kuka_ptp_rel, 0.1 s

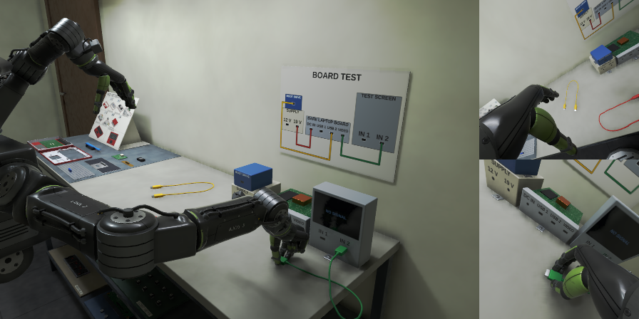R joints -43 90 38 79 104 -48 -10, 454 -586 15, 3 11 -99, 100 -7 2, 15, tips 14 31 124, 24 60 126, 7 62 125, -10 40 60, -21 38 54. L joints 137 6 -78 88 100 -103 85, 354 -68 358, 0 0 -100, -100 0 0, 96, tips 15 12 123, 21 -106 124, 4 -106 125, -13 -107 122, -28 -104 102. Torso joints 327. Base. Camera -199 -965 521, 75 59 -31, 62 -79 0

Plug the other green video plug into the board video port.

R: PTP_REL {A1 0.73, A2 -0.32, A3 0.53, A4 0.35, A5 -0.87, A6 -1.12, A7 0.57}
R: GRIP(0.0)
